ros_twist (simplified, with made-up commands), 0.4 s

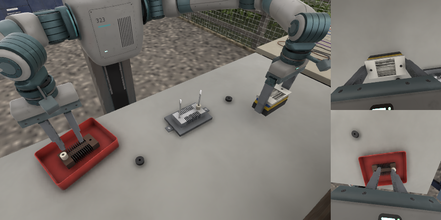R 514 -328 86, 0 0 -100, -1 -100 0, 38. L 725 300 68, 0 0 -100, -2 -100 0, 110. Base. Camera 927 -278 512, -60 39 -70, 56 83 -1

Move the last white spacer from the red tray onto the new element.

right_twist: {linear: {x: -0.010, y: -0.044, z: -0.011}, angular: {x: 0.00, y: 0.00, z: 0.00}}
right_gripper: {position: 0.038}
left_twist: {linear: {x: 0.000, y: -0.001, z: 0.001}, angular: {x: 0.00, y: 0.00, z: 0.00}}
left_gripper: {position: 0.100}
cmd_vel: {linear: {x: 0.000, y: 0.000}, angular: {z: 0.000}}
